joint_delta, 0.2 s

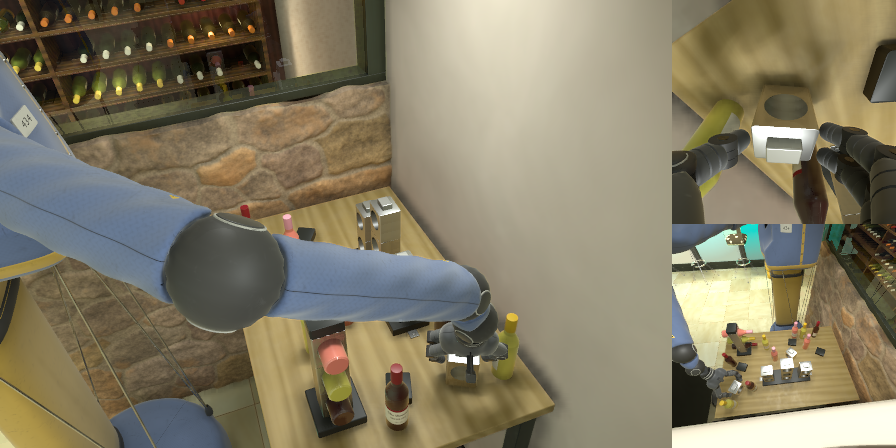R joints 87 51 -125 74 -31 21 -29, 880 -464 89, 21 38 -90, -87 49 0, 75, tips 0 -49 176, 15 48 178, -15 49 178. Torso joints 919. Base. Camera 464 -1070 1010, 20 77 -61, 95 -31 -8

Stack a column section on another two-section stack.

R490498502495507497499491t500505500i500495500m500495500 B500500500
